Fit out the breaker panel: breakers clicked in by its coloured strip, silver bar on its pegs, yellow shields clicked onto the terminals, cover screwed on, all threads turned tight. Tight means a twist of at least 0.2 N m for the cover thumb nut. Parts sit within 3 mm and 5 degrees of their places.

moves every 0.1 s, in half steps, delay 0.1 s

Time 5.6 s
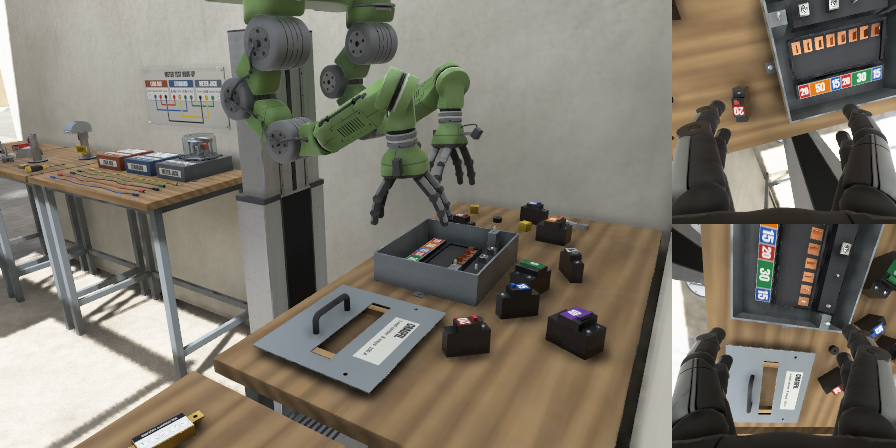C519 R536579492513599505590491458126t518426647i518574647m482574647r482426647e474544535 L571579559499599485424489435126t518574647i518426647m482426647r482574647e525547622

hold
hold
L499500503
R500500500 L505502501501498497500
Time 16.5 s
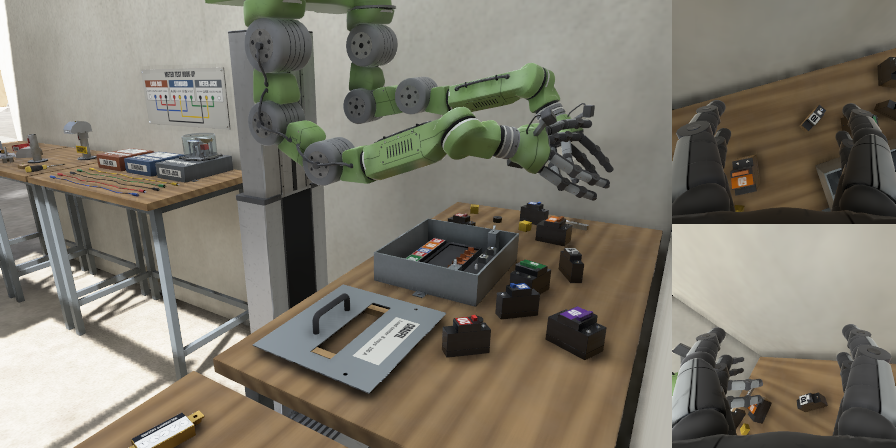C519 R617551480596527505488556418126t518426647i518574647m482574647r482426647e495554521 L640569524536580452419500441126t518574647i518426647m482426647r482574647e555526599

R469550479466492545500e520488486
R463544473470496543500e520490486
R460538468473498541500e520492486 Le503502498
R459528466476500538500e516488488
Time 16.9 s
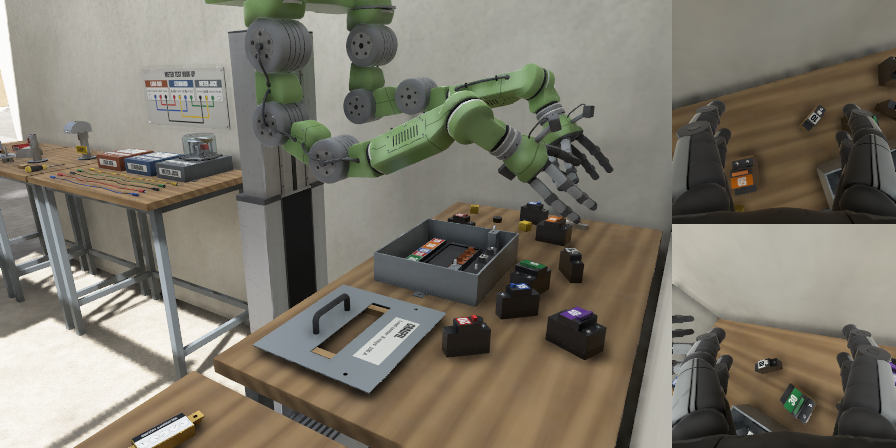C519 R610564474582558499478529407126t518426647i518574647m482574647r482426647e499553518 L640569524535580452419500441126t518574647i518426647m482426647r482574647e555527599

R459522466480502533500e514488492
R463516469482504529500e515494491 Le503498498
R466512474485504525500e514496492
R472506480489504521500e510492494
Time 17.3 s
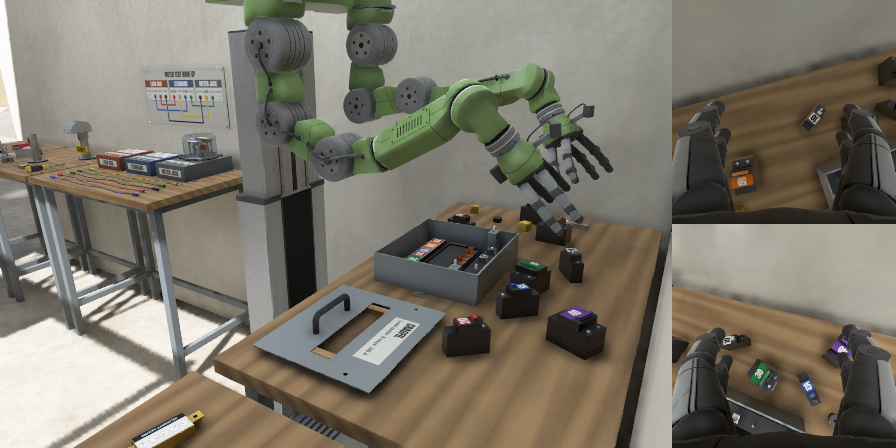C519 R601569466566574488472509404126t518426647i518574647m482574647r482426647e501551516 L640569524535580452419500441126t518574647i518426647m482426647r482574647e555526599

R476504484493502516500e509492495
R484500489494502510500e507494496
R492500495e503498498
Re502500499
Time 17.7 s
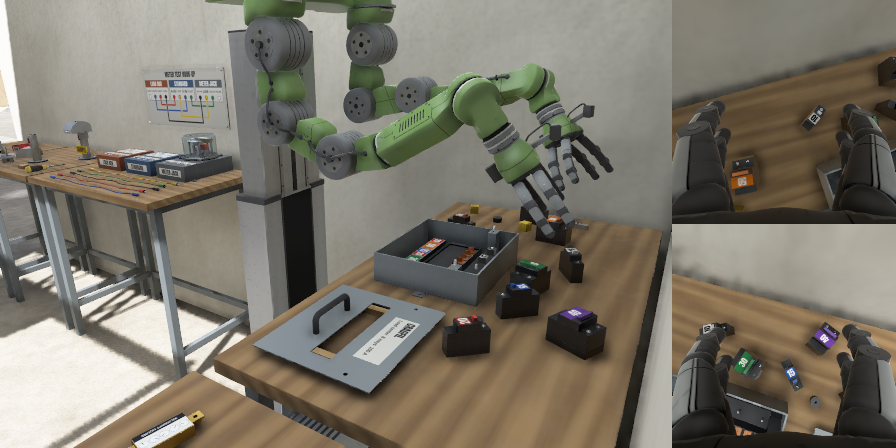C519 R597570463558580482470501405126t518426647i518574647m482574647r482426647e502550515 L640569524535580452419500441126t518574647i518426647m482426647r482574647e555526599

R498498501
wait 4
R497498502
R495498503
hold
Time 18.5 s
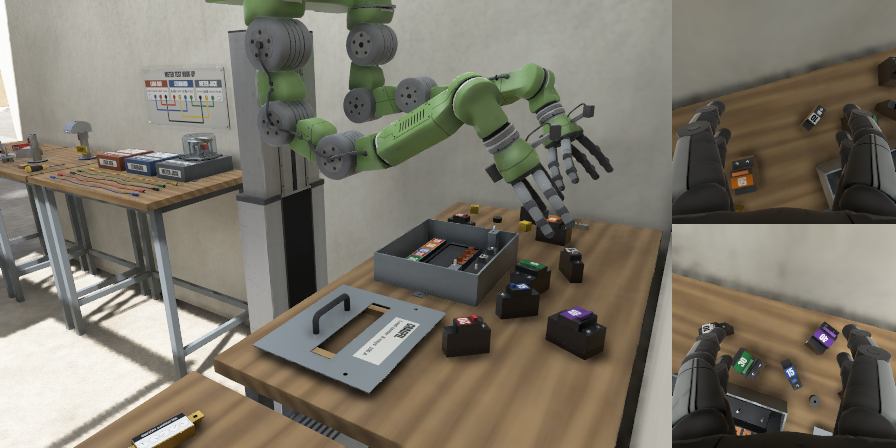C519 R596570463558580482470500405126t518426647i518574647m482574647r482426647e502550515 L640569524535580452419500441126t518574647i518426647m482426647r482574647e555526599

hold
R496502521498498504500t500501500i500499500m500499500r500501500e502498499 L509498523500496500500t500499500i500501500m500501500r500499500e503516505
R494506545497494507500t500507500i500494500m500494500r500506500 L520498546500492500500t500493500i500507500m500507500r500493500
R490506569494490510500t500512500i500488500m500488500r500512500 L531498568500488500500t500488500i500512500m500512500r500488500
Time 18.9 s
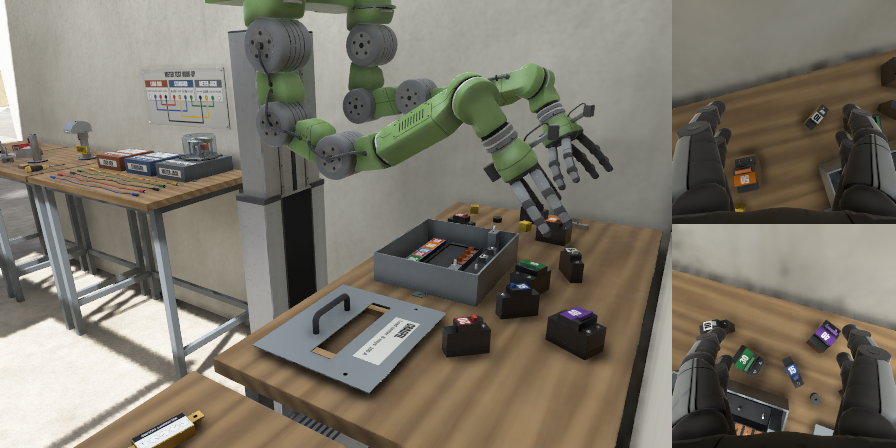C519 R596571466556581482471499404126t518427647i518573647m482573647r482427647e502550516 L641569527536580453421500439126t518573647i518427647m482427647r482573647e555527600

R487504584494486513500t500511500i500489500m500489500r500511500 L540496583501484502500t500489500i500511500m500511500r500489500
R485504597493482516500t500509499i500489499m500489499r500511499 L545500596501480502500t500491500i500511500m500511500r500489500
R486504606492480518500t500506500i500489500m500489500r500511500 L550500603500476500500t500494500i500511500m500511500r500489500
R485502609493476520500t500505500i500490500m500490500r500510500 L550500603502472499500t500495500i500511500m500511500r500489500
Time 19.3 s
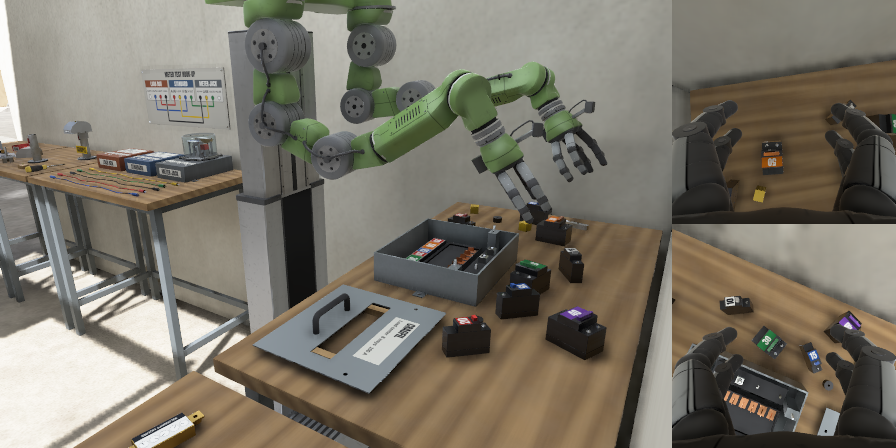C519 R593572485550585484483492402101t518441647i518558647m482558647r482442647e499552524 L651569545541581458429499429102t518559647i518441647m482441647r482559647e556529605

R485502609494474522500t500505500i500495500m500495500r500505500 L550500603502472499500t500495500i500511500m500511500r500489500
R484502607494472522500t500506500i500497500m500497500r500503500 L549498599502474499500t500493500i500510500m500510500r500490500
R484500607495472524500t500508501i500482500m500482500r500518500 L547498595502476499500t500492500i500504500m500504500r500496500
R485500609495472524500t500498500i500499500m500499500r500501500 L540498583499482498500t500492500i500504500m500504500r500496500
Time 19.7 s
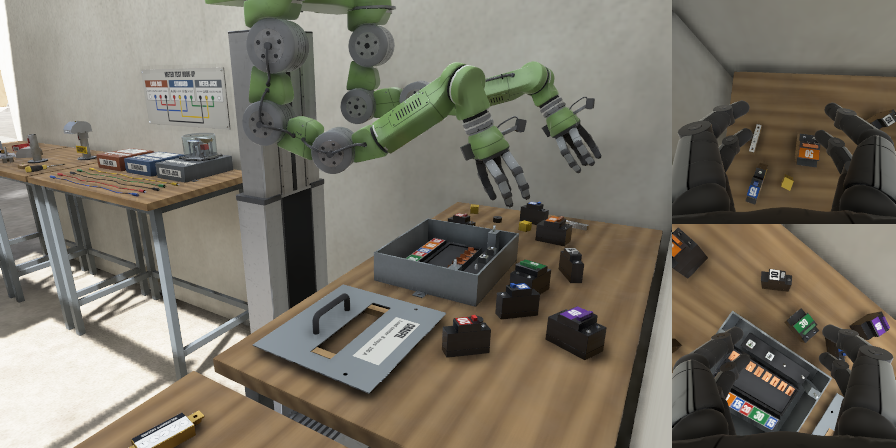C519 R590573508539591487504485401087t518448647i518551647m482551647r482449647e498550532 L662569568549581467444500417082t518552647i518454647m482454647r482546647e558530610

R485502609495470524500t500501500 L532498569499486498500t500501500i500502500m500502500r500498500
R485504609498468524500t500500499 L524500553501490497500t500492500i500520498m500520498r500480498
R484506607500470523500 L517498536501492497500t500500499i500501500m500501500r500499500
R484510607502470522500 L506498518t500496500
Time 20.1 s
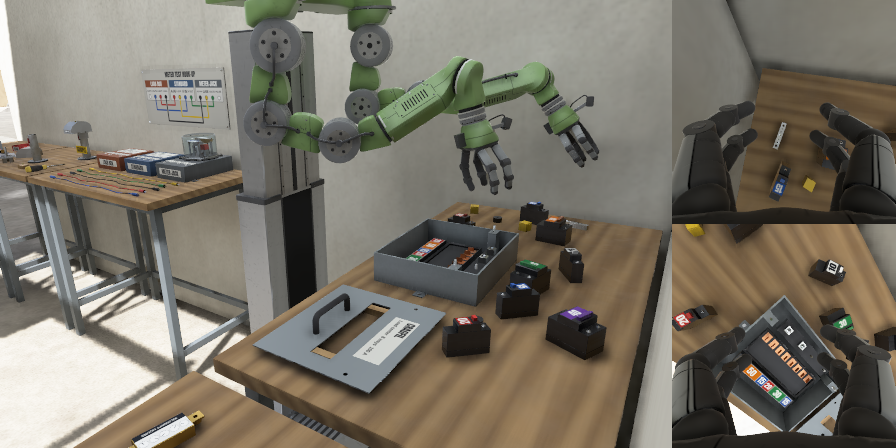C519 R587574532524597491528484405084t518450647i518549647m482549647r482451647e501546538 L670569582553580471452500412065t518545647i518464646m482464646r482536646e561530613

R484514607502470520500 L499498505t500498499i500492500m500492500r500508500
R482520603504472519500 Lt500498500i500496500m500496500r500504500
R483528601504474519500
R487542592503476517500
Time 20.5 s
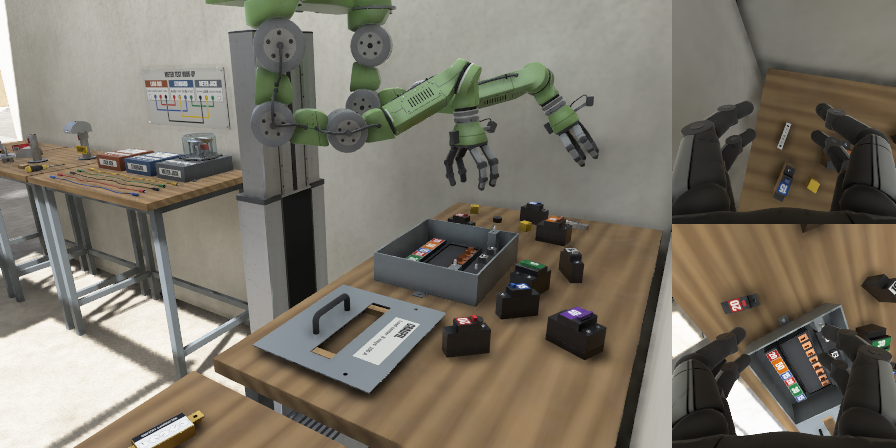C519 R583578555511599496550491414084t518450646i518550647m482550647r482450647e504541545 L671569584553580472454500411069t518543646i518458647m482458647r482542647e561530614

R488554577504478514500
R491562552504482511500
R494564529504486507500
R494556510504492502500
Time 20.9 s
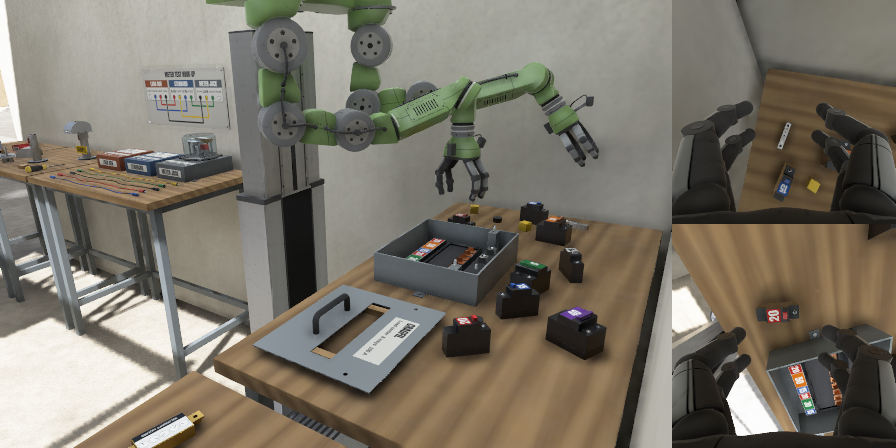C519 R581590570500600498563498423084t518450646i518550647m482550647r482450647e508542551 L671570584553580472454500411070t518543647i518457647m482457647r482543647e561530614

R496540500
R496522498
R497506499
hold
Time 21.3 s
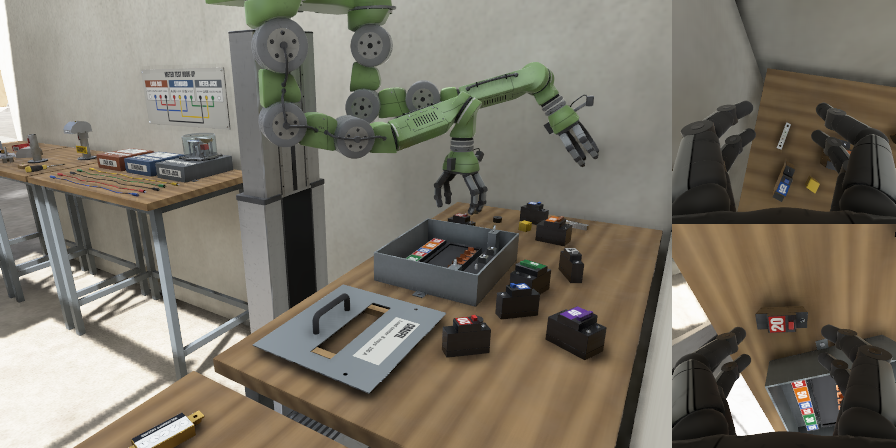C519 R581598571500600499565500424084t518450646i518550647m482550647r482450647e507546551 L670569583553580472454500411070t518543647i518457647m482457647r482543647e561530614

hold
hold
hold
R496498498 L496496498
R495498496 L495496496
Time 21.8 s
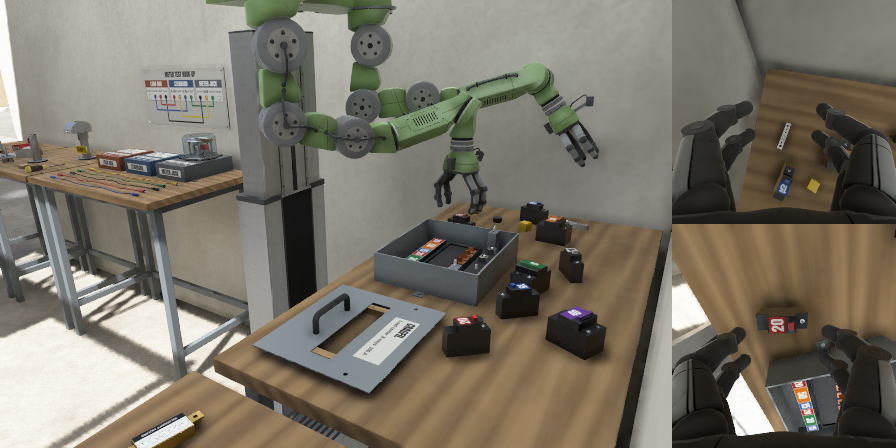C519 R581598571500600500565500424084t518450646i518550647m482550647r482450647e507546551 L671569583553580472454500411070t518543647i518457647m482457647r482543647e561530614

hold
hold
hold
R499512503500498500500t500508500i500495500m500495500r500505500
R498526504t500513500i500489500m500489500r500511500
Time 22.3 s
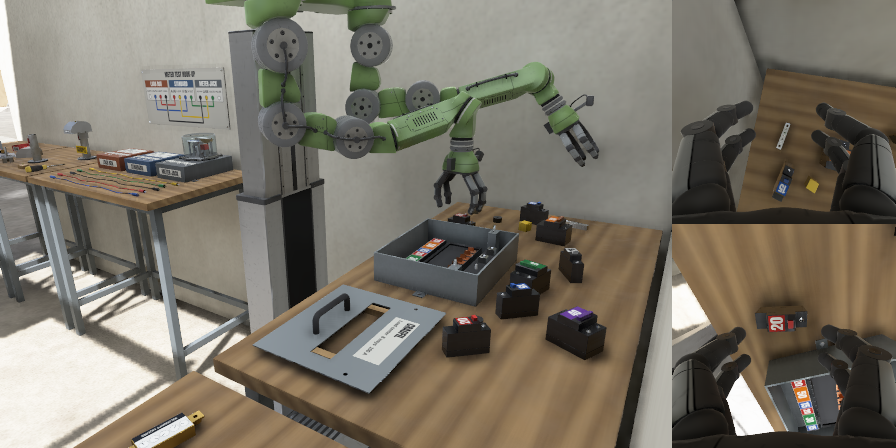C519 R581598571500600500565500424084t518450646i518550647m482550647r482450647e507546551 L670569583553580472454500411070t518543647i518457647m482457647r482543647e561530614

R497532502t500513500i500488500m500488500r500512500
R497530499t500509500i500488500m500488500r500512500
R497522499t500510500i500488500m500488500r500512500
R497514499t500511500i500488500m500488500r500512500
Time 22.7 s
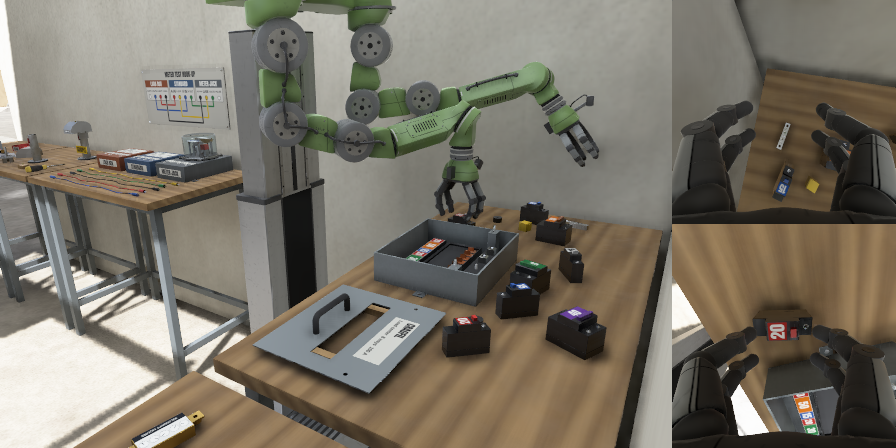C519 R581604571500600499566500425059t518464646i518538647m482538647r482462647e507548551 L670569583553580472454500411070t518543647i518457647m482457647r482543647e561530614

Rt500511500i500488500m500488500r500512500
Rt500511498i500484496m500484496r500516496
Rt500523491i500465485m500466485r500534485
R497500499t500531485i500456476m500460477r500540477
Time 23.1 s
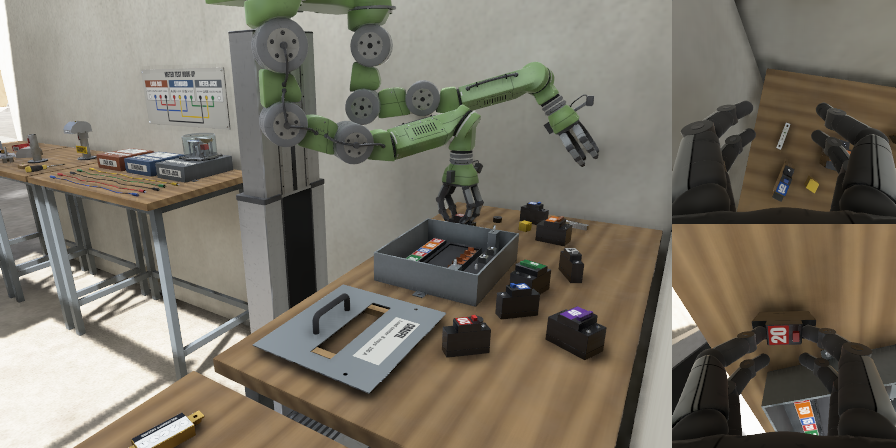C519 R581606571500600500566500425036t518474647i518527647m482524646r482477646e507549551 L670569583553580472454500411070t518543647i518457647m482457647r482543647e561530614

Rt500527487i500462480m500475486r500525486
Rt500527489i500462483m500486494r500514494
Rt500523492i500467487m500490498r500510498
R497496499t500520493i500470489m500493499r500507499
R497490499t500517494i500474491m500496499r500504499
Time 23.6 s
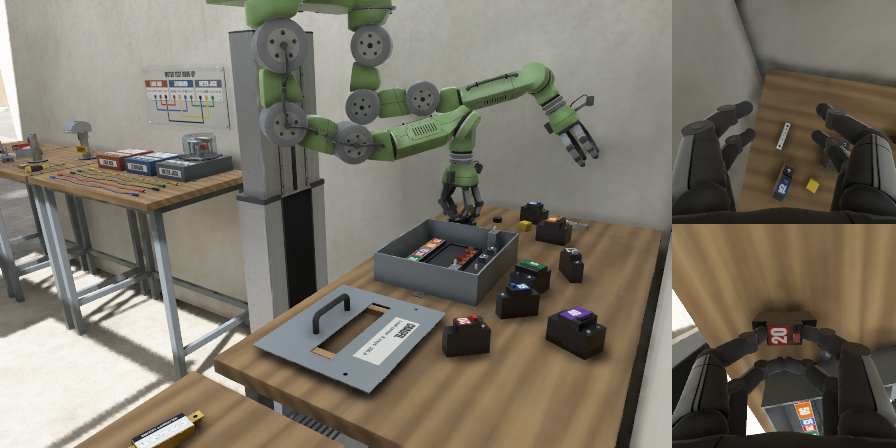C519 R581607571500600500566500425033t518476646i518526646m482505640r482495640e507549551 L670569583553580472454500411070t518543647i518457647m482457647r482543647e561530614

R497484499t500514496i500479493m500501500r500499500
R498474501t500510498i500484496m500505502r500495502
R498466501t500508498i500487497m500508503r500493503
R497462499t500507498i500490498m500509503r500492503
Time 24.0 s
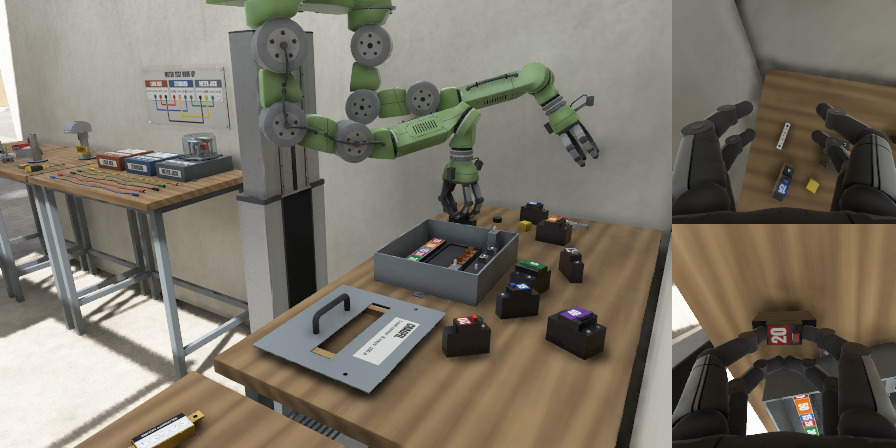C519 R581603571500600500566500425035t518475646i518526646m482508641r482492641e507548551 L670569583553580472454500411070t518543647i518457647m482457647r482543647e561530614

R497460499t500506499i500491499m500508503r500492503
R497474499t500505499i500492499m500506502r500494502
Rt500506499i500490498m500502501r500497501
Rt500507498
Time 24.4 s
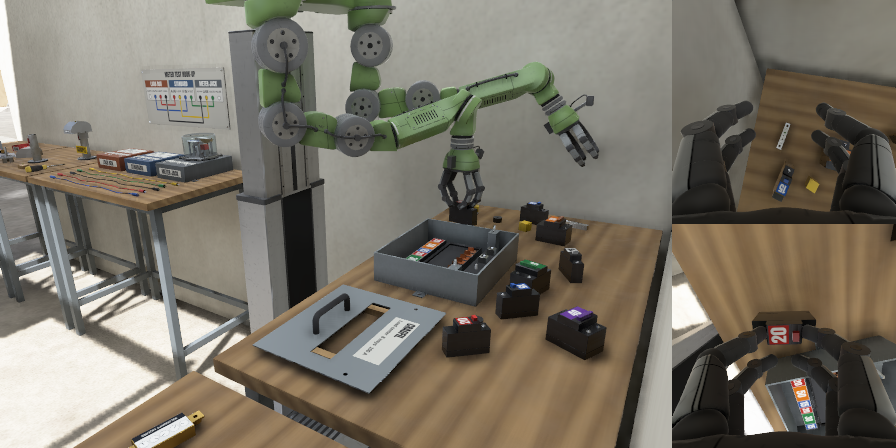C519 R581596571500600500566500425036t518475647i518527647m482517645r482483645e507545551 L670569583553580472454500411070t518543647i518457647m482457647r482543647e561530614

Ri500491498
R497496499501496502500t500506498i500492498m500501500r500499500
R498484497500486500500t500505499r500498500
R499470494500472500500
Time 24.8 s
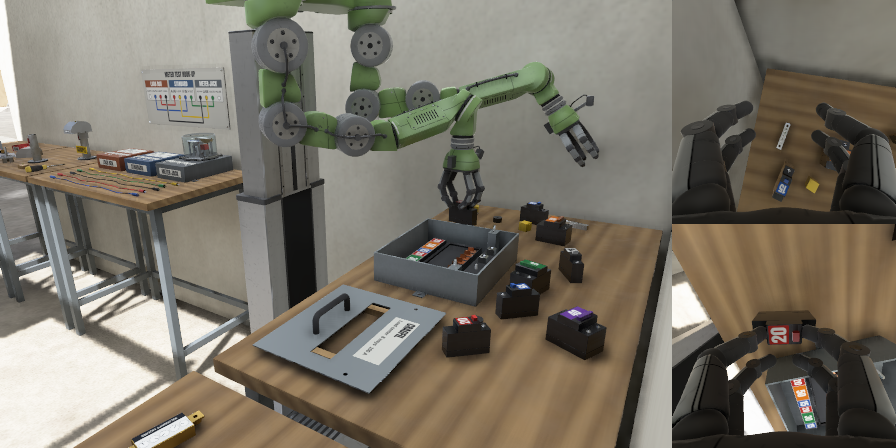C519 R581596571499600500567500425036t518475647i518527647m482518645r482482645e508545551 L670569583553580472454500411070t518543647i518457647m482457647r482543647e561530614

R499464487500454500500t500507498i500490497m500499499r500501499
R500464481499442498500t500509498i500488497m500497499r500504499
R502468476499436498500m500496499r500505499e509502495 Le502498499
R503470473498434501500t500510497i500486496m500496499r500505499e510504494 Le502496499
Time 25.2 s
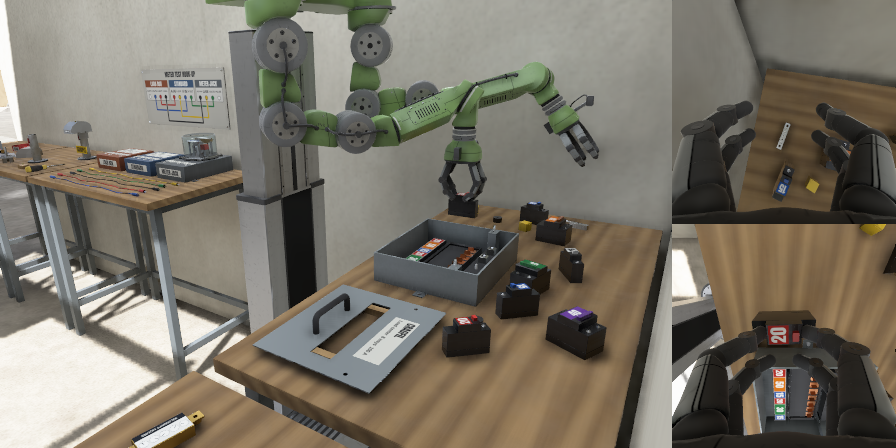C519 R582590569500600499587500450035t518475647i518526647m482517645r482482645e508543550 L670569583553580472454500411070t518543647i518457647m482457647r482543647e561530614

R503474473498434501500t500509498i500488497m500498500r500502500
R503478473498434501500t500507498i500490498m500502501r500498501
R501482474498432501500t500505498i500492498m500504501r500495501e504490491
R501484474500432500500i500493498m500505501r500495501e499484491 Le503504501
